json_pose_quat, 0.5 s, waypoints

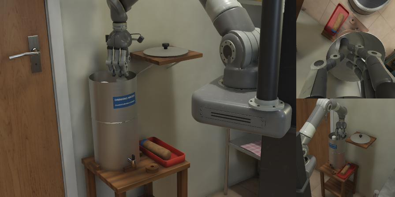R 662 -196 910, -1 4 -100, -20 98 4, 6, tips 0 -15 175, 30 13 178, 0 14 178, -30 13 178. Base. Camera -351 1169 1356, 51 -80 -32, -84 -53 -3
{"arm": {"position": [0.662, -0.196, 0.910], "rotation": [0.005, 0.100, -0.995, -0.021], "gripper": 0.006, "thumb": [0.000, -0.015, 0.175], "index": [0.030, 0.013, 0.178], "middle": [0.000, 0.014, 0.178], "ring": [-0.030, 0.013, 0.178]}, "base": [0.000, 0.000, 0.000]}

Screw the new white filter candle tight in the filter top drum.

{"arm": {"position": [0.662, -0.196, 0.890], "rotation": [0.003, 0.093, -0.995, -0.020], "thumb": [0.000, -0.016, 0.175], "middle": [0.000, 0.014, 0.179], "ring": [-0.030, 0.013, 0.179]}}
